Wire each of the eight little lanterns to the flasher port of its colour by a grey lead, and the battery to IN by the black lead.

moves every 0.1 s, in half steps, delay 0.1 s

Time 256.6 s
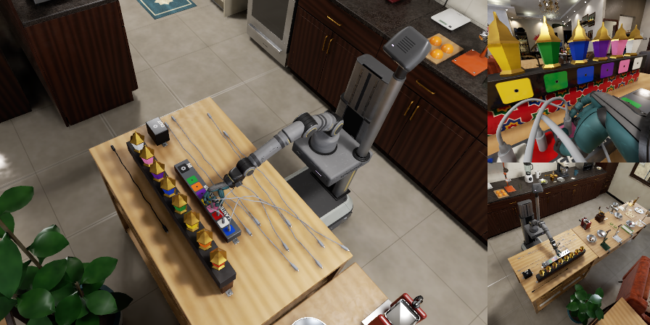C553 R489849452484567427402499520012t514522591i514556592m506536563e585799526

hold
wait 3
R503498504 B501500500
R508498506 B504500500
R513498511 B508500500
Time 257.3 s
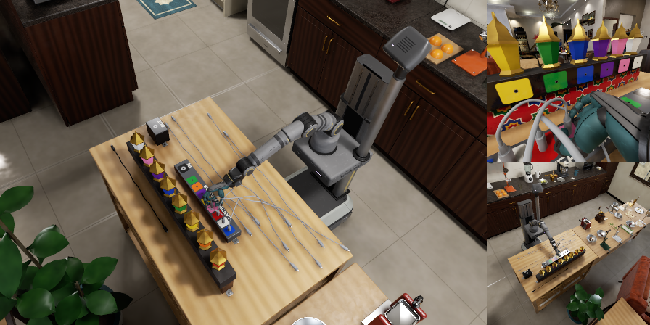C553 R489849452485566427402500520012t514522591i514556592m506536563e585799526

R518502513 B511500500
R522502515 B513500500
R526500519 B514500500
R528500520 B515500500
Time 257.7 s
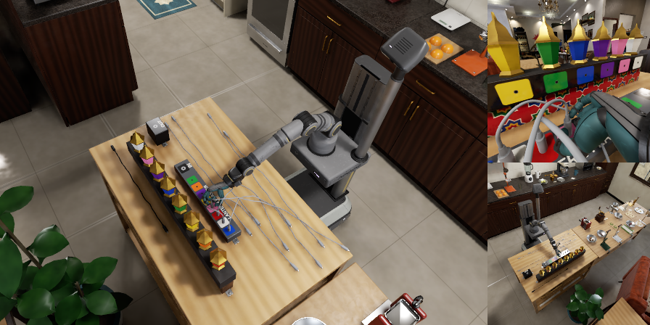C553 R489849452485566427402500520012t514522591i514556592m506536563e584795525

R529500523 B516500500
R530500521 B516500500
R528498520 B515500500
R524498519 B513500500
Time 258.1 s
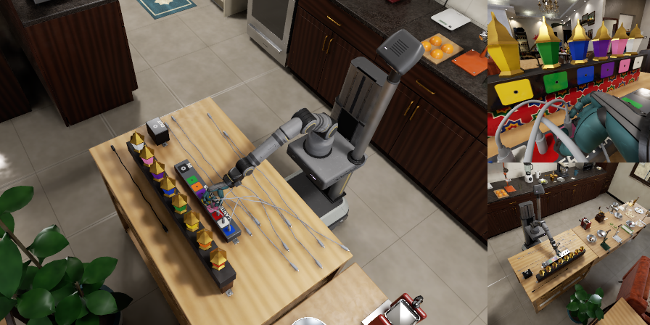C553 R489849452485566427402500520012t514522591i514556592m506536563e582790524

R522498515 B510500500
R516500512 B508500500
R512498508 B505500500
hold
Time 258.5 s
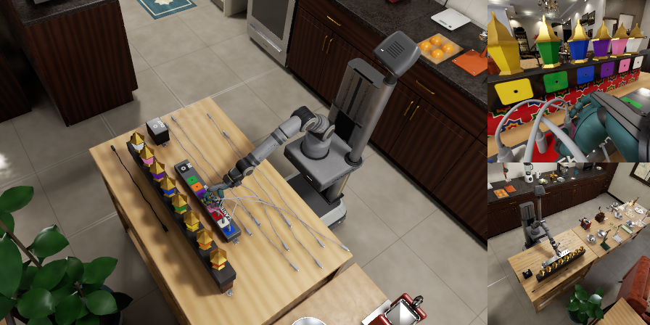C553 R489849452485566427402500520012t514522591i514556592m506536563e581787524

hold
hold
R499500502
hold
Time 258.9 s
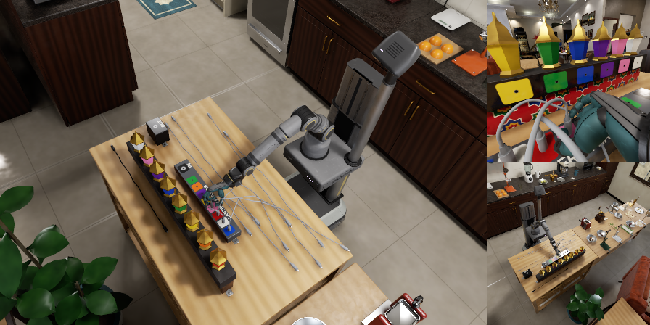C553 R489849452485566427402500520012t514522591i514556592m506536563e581786524

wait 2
R499498502506496501500
R497496501515492501500
R497492501524486501500
R497492501530482502500
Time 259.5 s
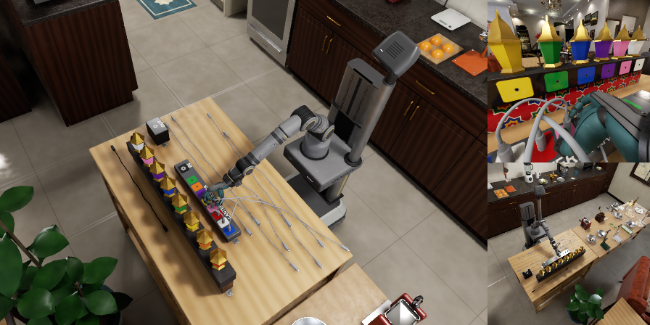C553 R489849453486568428402499518012t514522591i514556592m506536563e581786524

R497492501535478501500
R497492501538478501500
R496492500539478501500
R496490500538478501500
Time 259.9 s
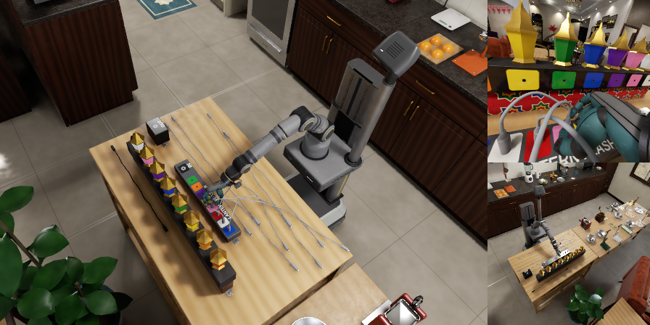C553 R489848453494583444400496504012t514522591i514556592m506536563e580787524

R496490498537478502500
R498492499537478502500
R498492499537478502500
R498494499538478501500
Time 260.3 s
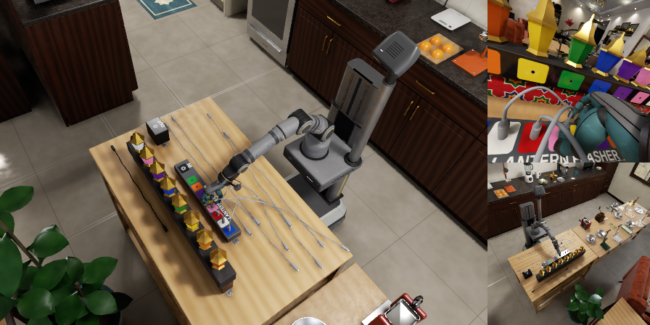C553 R489847453499593463401495490012t514522591i514556592m506536563e577790522

R498496499538478501500
R498498499537478502500
R500498500532482502500
R500498500526486502500
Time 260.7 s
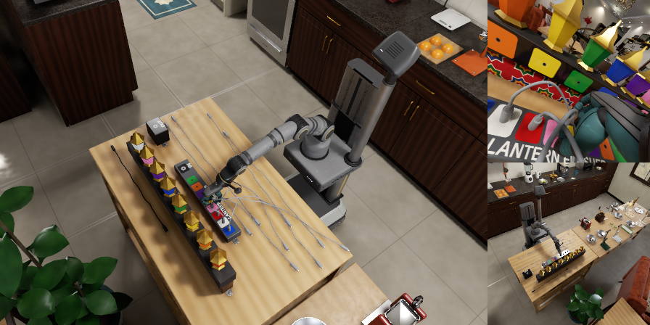C553 R489847454502599484403498477012t514522591i514556592m506536563e575795519

R500498500515492501500
hold
hold
hold
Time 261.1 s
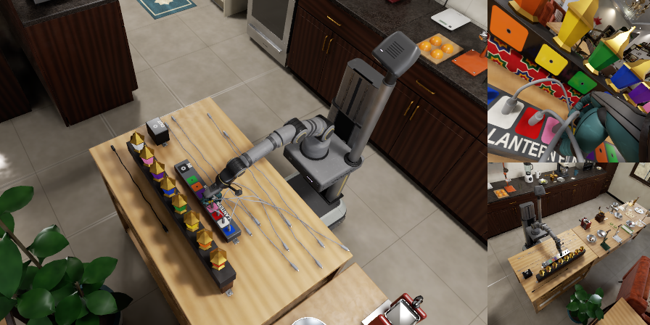C553 R489846454502600493404500472012t514522591i514556592m506536563e573799517

Rt501504500i501495500
hold
Rt500504500i500495500
Rt500503500i500495500
Ri500495500
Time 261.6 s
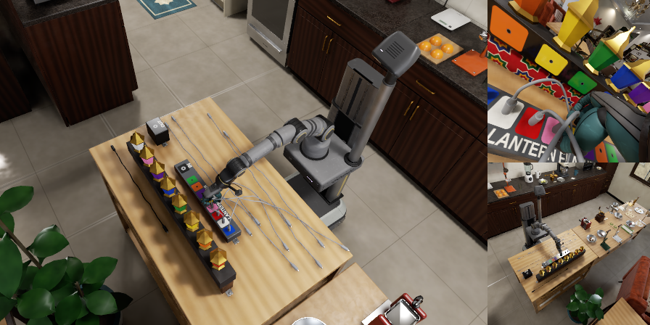C553 R489847454502600493404500472006t515526591i515552592m506536563e573799517

Rt500502500i501495500
Rt500502500i501495500
Rt500503500i501495500
Rt500502499i500497499
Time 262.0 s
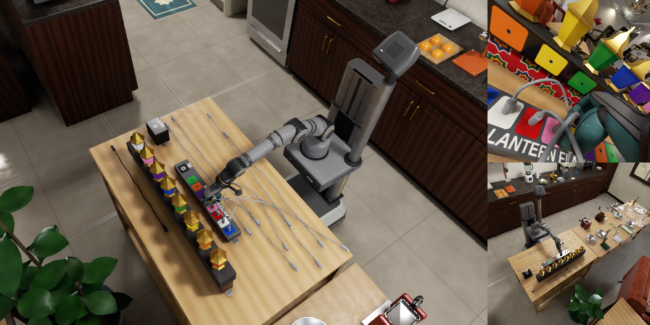C553 R489846454502600493404500472000t515528591i516546592m506536563e573799517

Rt501505498i501495497m500500498
Rt501506497i501494496
Rm500500497
Rt501507497i501493496m500500497
hold
Rt501508496i502492495m500500498
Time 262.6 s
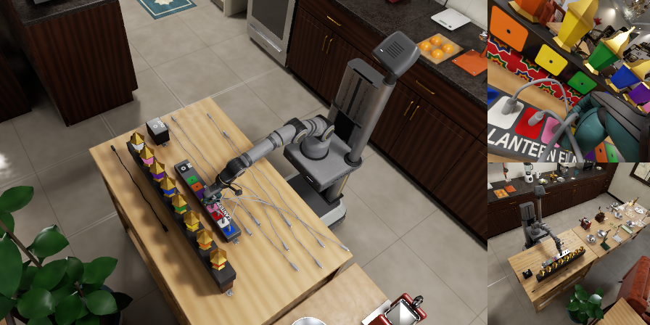C553 R489846454502600493404500472000t515529591i516545592m506536560e573799517

hold
R500502500t501510495i502491494m500500498
R500506500
R500510500t501511495i502490494
R499514502
R499518502t501512494i502488493m500501499
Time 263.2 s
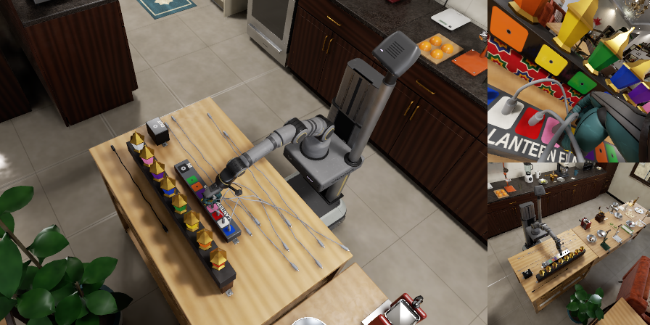C553 R489846454502600493404499472000t515529591i516545592m506537556e573799517

R500520500
R500522500t501513493i502487492m500501498
hold
R498522499t502514492i502486491
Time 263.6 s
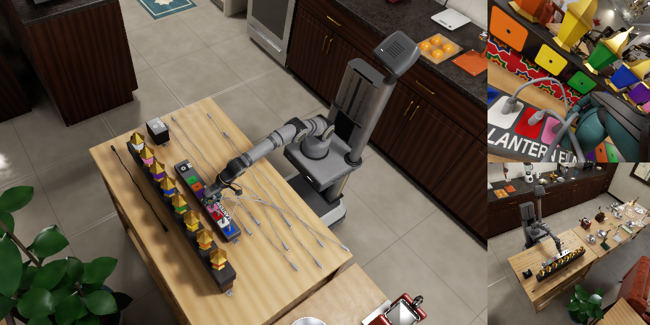C553 R489847454501600492404499472000t514529590i516545592m506538555e573798517

R498522499
Rt502516492m500500499
Ri503485491
hold
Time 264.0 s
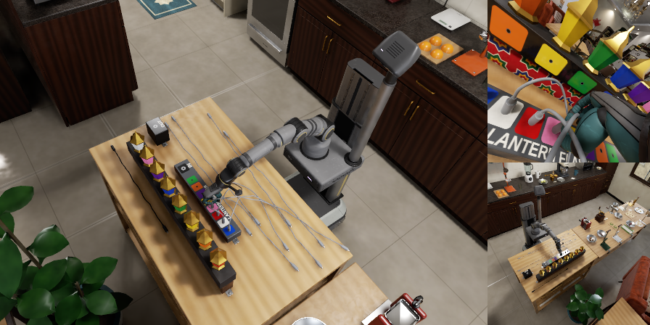C553 R489847454501600492404499472000t514529590i516545591m506538554e573798517

hold
R500522500t503517491i504485490m500500499
R500524500
R500528500
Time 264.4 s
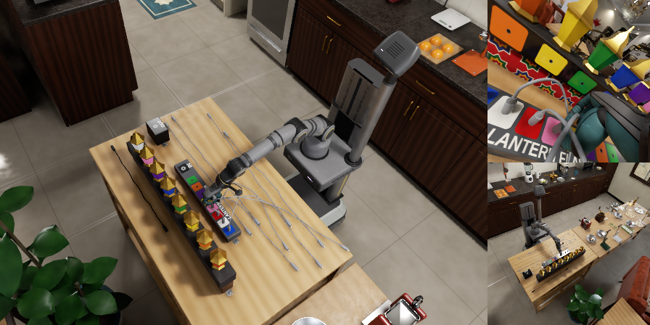C553 R489847454501600492404499472000t514529590i516545591m506538553e573798517

hold
R500522500
hold
hold
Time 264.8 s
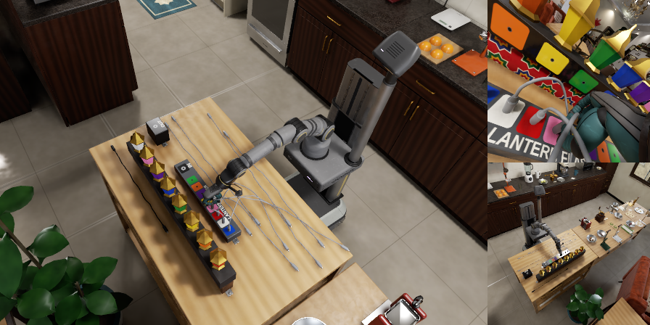C553 R489848454501600492404499472000t514529590i516545591m506538553e573798517

R499510502t502515492i503486491
R499502502t502514493i503487492
R499500502t501509496i501493495m500500502
R499500502t500500499i499504499m500500505
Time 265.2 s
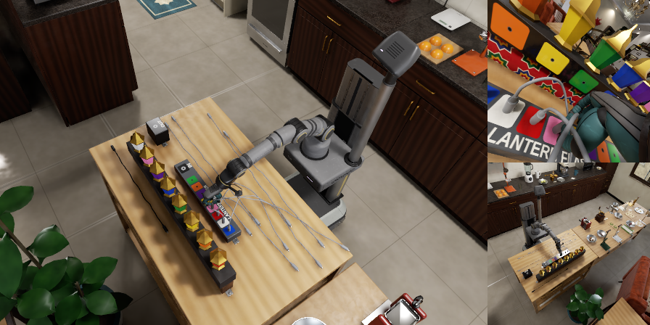C553 R489848454502600493404499472000t514529590i516545591m506538553e573799517

Rt500493500i499513500m499499509
Rt500491501i498514500
Rt500491501
Rt500496501i500504501m500500502
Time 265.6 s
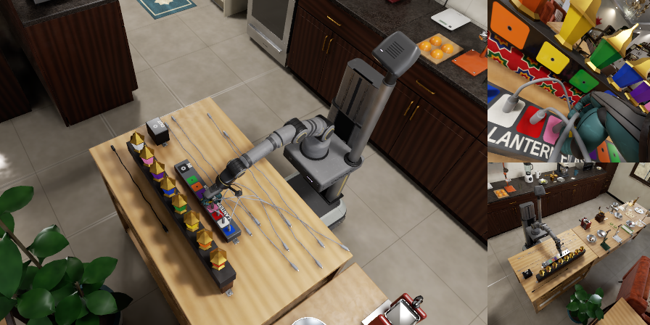C553 R489848454502600493404500472012t514522590i514556591m505537561e573799517

Rt500499500
R499496502
R497486512t500501500
R493470523
R494448539
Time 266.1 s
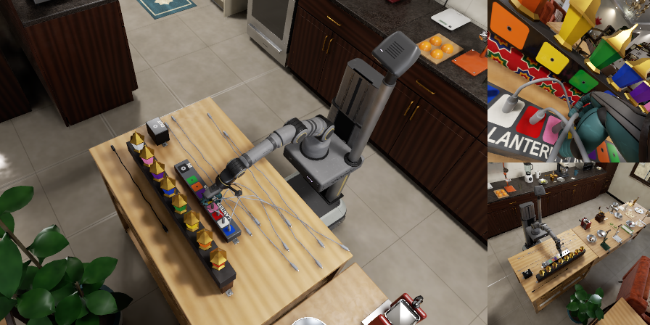C553 R489847454502600493404500472015t514520590i515558592m505537562e573798517

R500426549
R511406559500498500500
R528394561502494501500i500499500
R550404549501482503500t500502499i500497498
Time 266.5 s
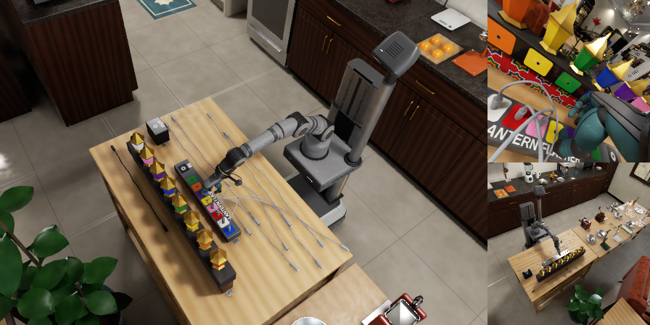C553 R489837461502600493404500472014t514521591i515558592m505537562e575792522

R571422532502470505500t500502500i500498500
R583452512502460505500t500501499i500498499
R588470498503456508500t500504499i500496499m500500498
R585484490503454508500t500499500i500499500m501500500
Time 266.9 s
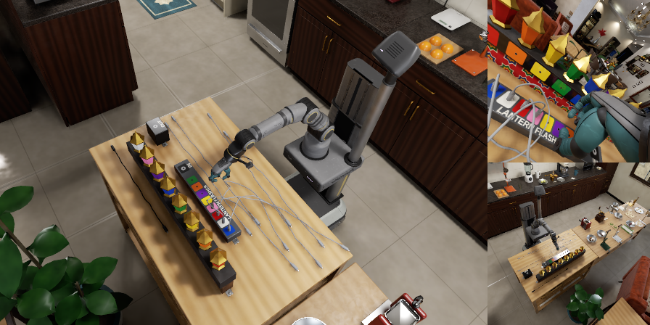C553 R497823468500600493408498461012t514522590i515556591m505537562e584780531

R585488486503452508500t500502500i500497500m500500499
R585490486503452508500t500500501i500500501m500500501
R585490486501452507500t500501500i500499500
R586490489501454507500t501504499i501496499m500500499
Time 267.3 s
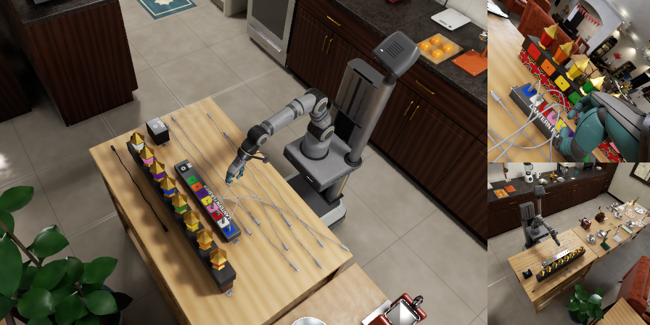C553 R513820466496600494424494435009t514524590i515554591m505537561e593774538

R587490487502452505500t500501500i500500501m500500501
R585488486504452506500t500502500i500498500m499500500
R586490484503452508500t500500501m500500501
R586492484503452508500
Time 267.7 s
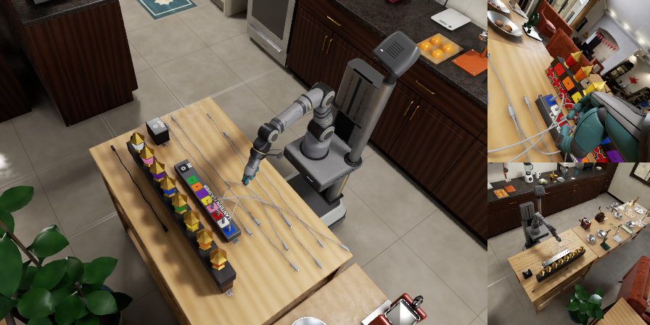C553 R528818463494600494445491417006t515526590i515552592m505536562e600771544

R589496481501452507500t500503499i500496499m500500499
R592498476501452507500t500501500i500500501m500500501
R595504471501454507500t500502499i500498499m500500499
R597508465501454507500t500501500i500500501m500500501
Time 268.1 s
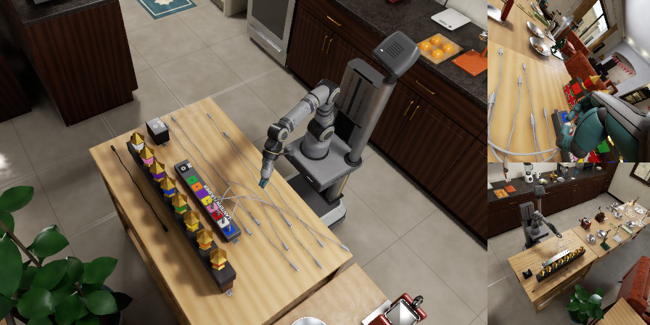C553 R543817460490599493471490405003t515528590i515550591m505536562e605769547

R601514462503452508500i500498500
R604520455503452508500t501503499i501496499m500500499
R609524451503452508500t500499500i500499499m500501500
R611526445501452507500t500502500i500497499
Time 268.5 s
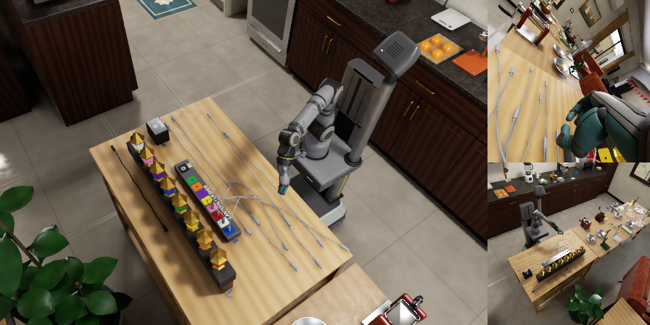C553 R560819454488599491499491400001t515529590i515549592m505536562e609769548

R612530444501452507500t500500501i500501501m500500501
R611532441501452507500t500501500i500499500
R613532442501452507500t500504499i501496499m500500498
R613530442501452507500t500501500i500499500m500500501
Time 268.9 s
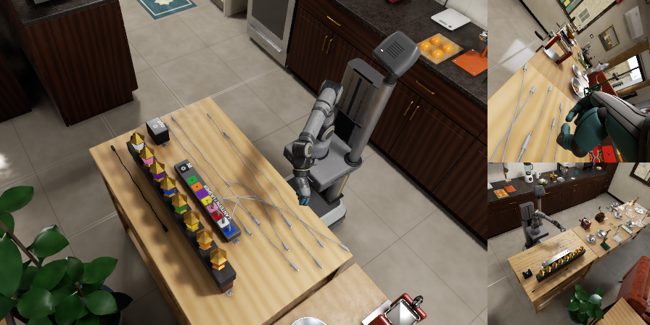C553 R577824446486598488524492403000t515530590i516548591m505537562e608769545

R613530442501452507500t500503499i500497499m500500499
R613530442501454507500t499500501i499502501m500500501
R613532442501454507500t500500501
R613532442501454507500
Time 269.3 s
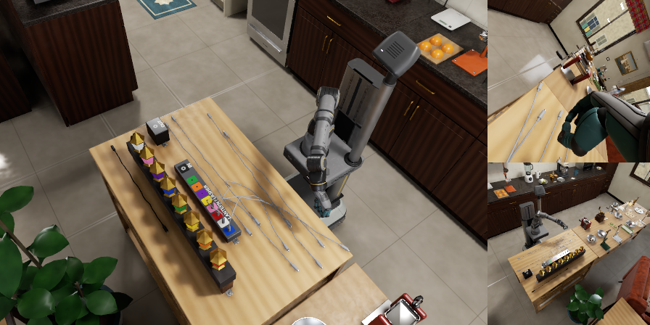C553 R598830434485598485553495415000t515532589i516545591m505536561e604771538

R610536443501454507500i500500501
R602546447501460507500
R589558455500466504500
R571568464501478503500
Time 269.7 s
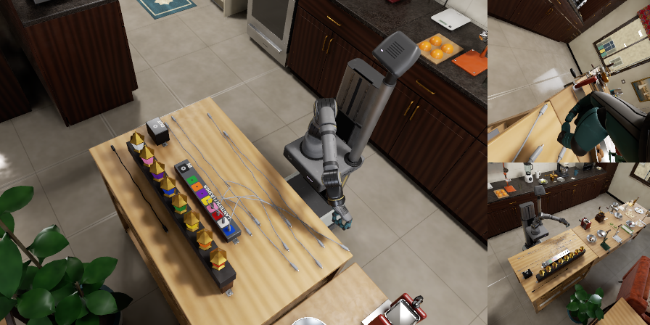C553 R615835425485597483571498430000t515532590i515547592m505537562e602776526

R552574472499486502500i500500499
R534566481
R520552490
R511530496
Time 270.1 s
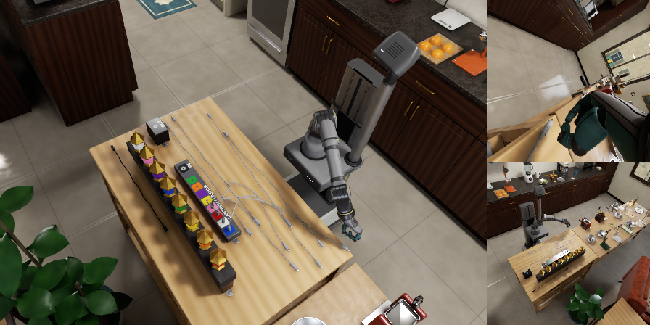C553 R627847419485597481580501440000t515532591i516547592m505537562e602782516

hold
hold
hold
R500514504
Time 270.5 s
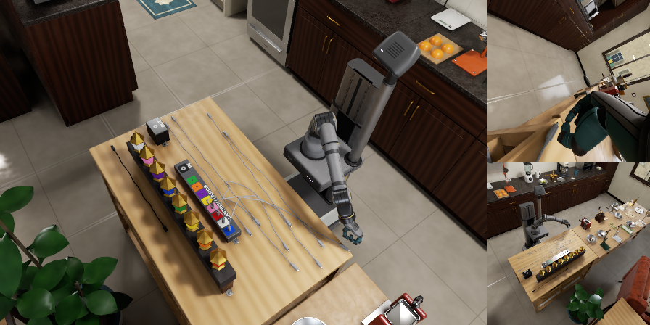C553 R629852418485597481580500440000t515532591i516547591m505537562e602783515

R502530505
R502544505
R500548504
R497542501
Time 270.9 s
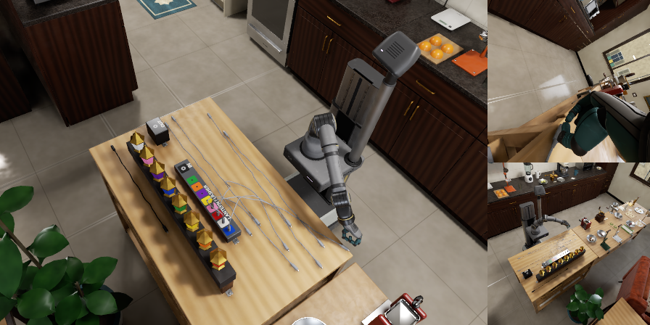C553 R630857418485597481580500440000t515532591i516547591m505537562e601784514

R495536497
R488522488
R481510480
R477502473
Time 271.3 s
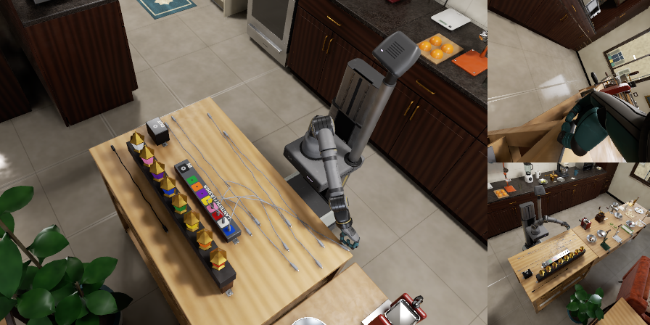C553 R629863417485597481580500440000t515532591i516547591m505537562e600786512

R478498472
R478498472
R479496474i500501500
R481482480
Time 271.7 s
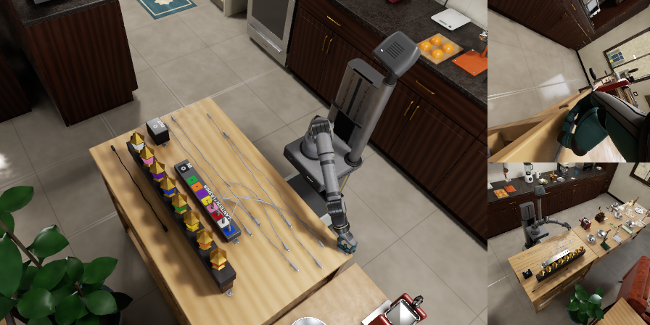C553 R626863413485597481580500440000t515532591i516547591m505537562e599790509

R486466487t500498500i500502500
R492442494
R498428499t500497500i500503500
R501430503
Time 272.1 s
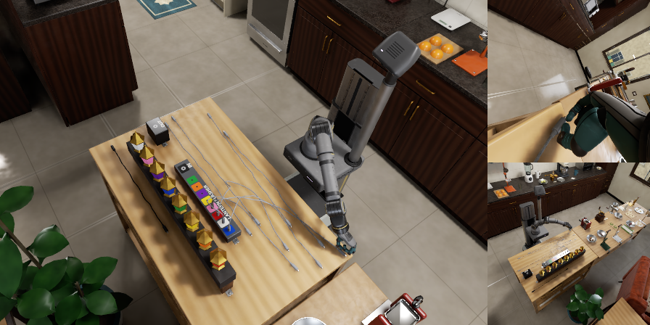C553 R623857410485597481580500440000t515530591i516549591m505537562e599791508

R502442505
R500466504
R499482502
hold
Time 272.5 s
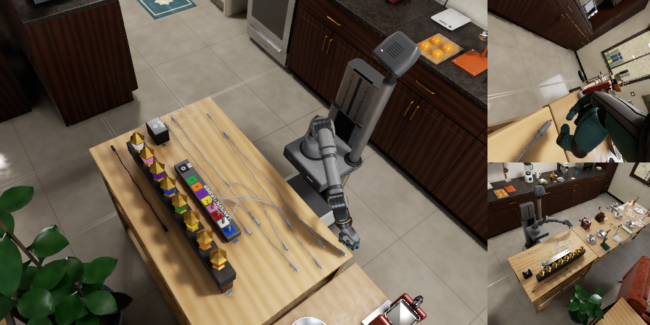C553 R624848411485597480580500440003t515528591i516551591m505537562e600788510

hold
hold
R488498514500504500500
R476498531500508500500i499500500
R456496554501514503500
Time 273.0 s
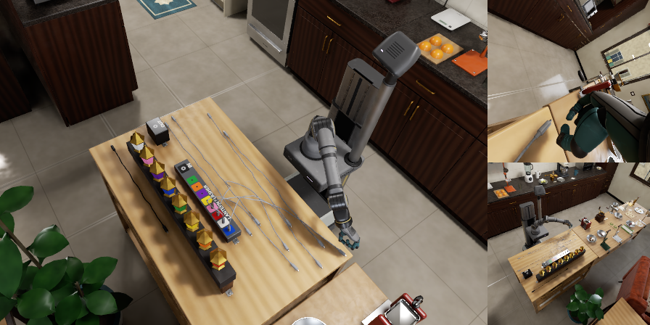C553 R623848411485597481580500440003t515528591i516551591m505537562e600788510

R442494574502520505500t500499500
R427494591503526508500
R421494602503528508500i500501500
R418494604505530509500
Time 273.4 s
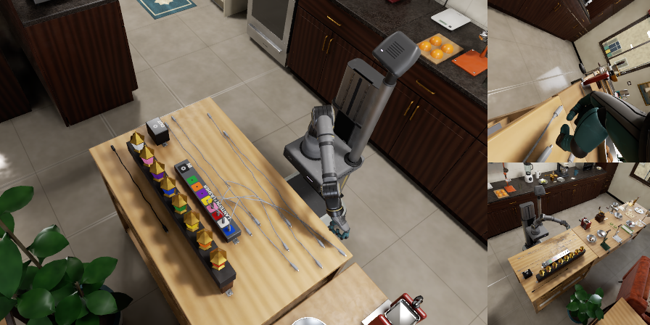C553 R615847421481597483573502432003t515528590i515551591m505537562e600780521

R417494606505530509500t500499500
R415492605505530509500
R415492605504530511500i500501500
R415492605505530509500
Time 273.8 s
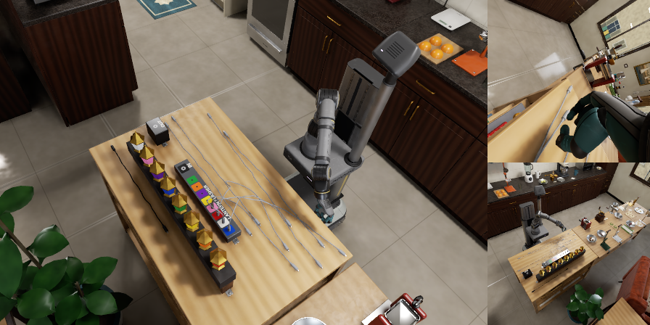C553 R601846439474596488560507420004t515527590i515552591m505537562e604772537

R415494605505530509500t500499500
R415494605505530509500
R415494605505530509500i500501500
R415492605505530509500
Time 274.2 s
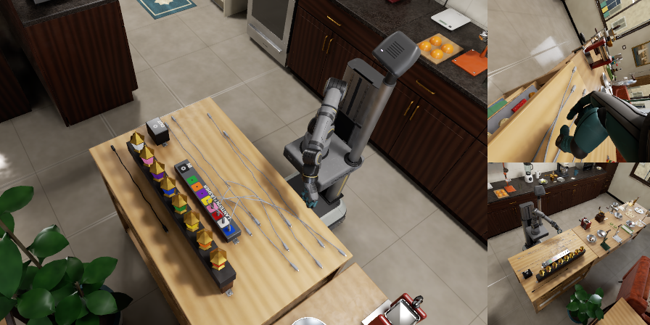C553 R585845459466594496543512410006t515526590i515552591m505537562e614769549

R415492605503530508500t500499500
R415492605502530510500
R416494604504530511500t500499500
R414494603505530509500
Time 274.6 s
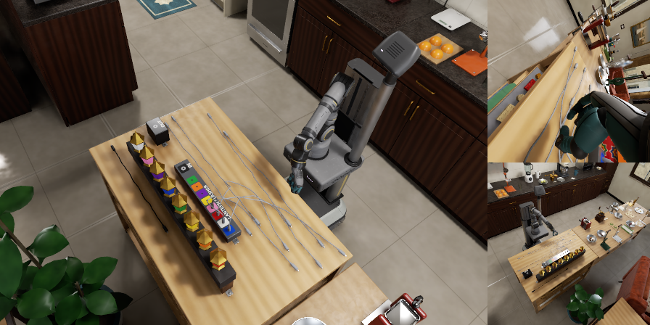C553 R571844477462592503526514404007t515526590i515553591m505537562e622769558

R414494603505530509500t500499500i500501500
R413494605505530509500
R415494605505530509500t500499500
R415494605505530509500
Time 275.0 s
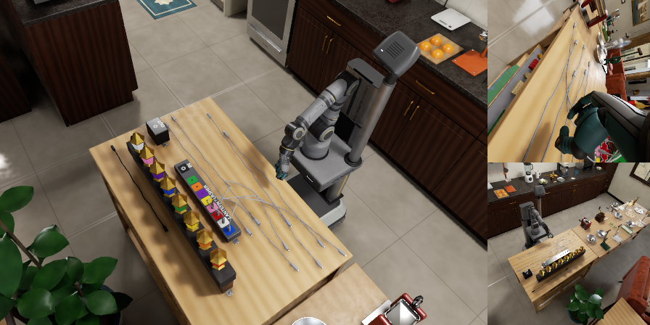C553 R556843495458590512508517402008t515525590i515554591m505537562e628770562

R414494603504530511500t500499500i499501500
R414494603504530511500
R414494603505530509500t500499500
R414494603505530509500
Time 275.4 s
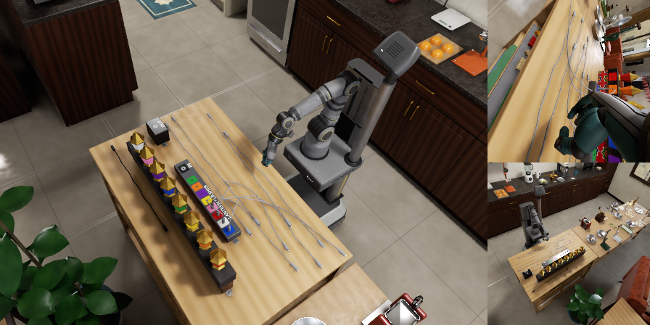C553 R542842513456587521490518402009t514524590i514555592m505537562e629771563

R413494605505530509500t500499500i500501500
R413494605504530511500
R413494605502530510500t500499500
R414494603502530510500
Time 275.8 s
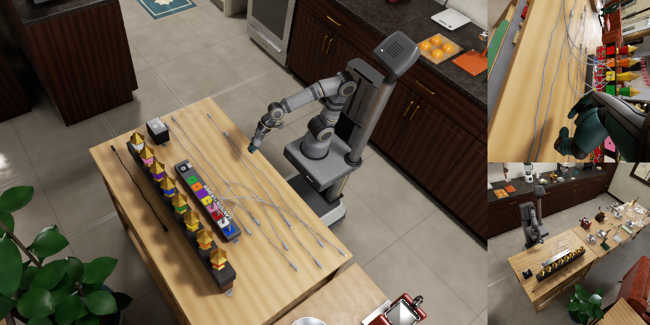C553 R528841531456585530472519406010t514523590i514556592m505537562e625770561

R414494603503532508500t500499500i500501500
R414494603505532509500
R414494603505530509500t500499500
R413494605504530511500
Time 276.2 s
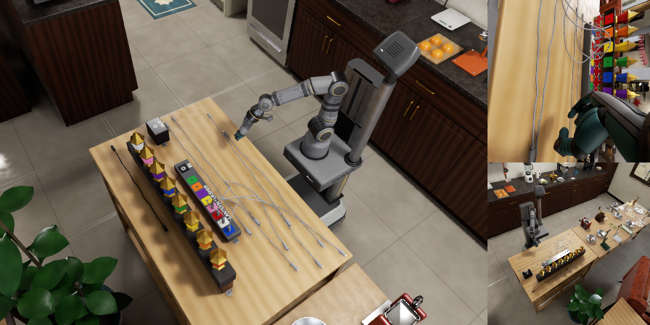C553 R514840548459582539455519413012t514523590i514557592m505537562e617769558

R413494605504530511500t500499500i500501500
R413494605504530511500
R414494603504530511500t500499500
R414496603504530511500
